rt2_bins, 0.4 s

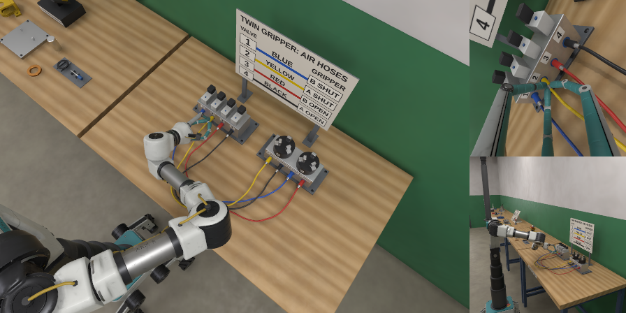R 691 9 932, 82 5 -58, -58 -4 -82, 6, tips 0 -8 197, 9 7 200, -8 4 199. Camera 319 -465 1998, 29 25 -92, 67 -74 1

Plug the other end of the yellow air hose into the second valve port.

0 127 128 128 128 128 128 255 128 125 129 132 130 130 124 130 130
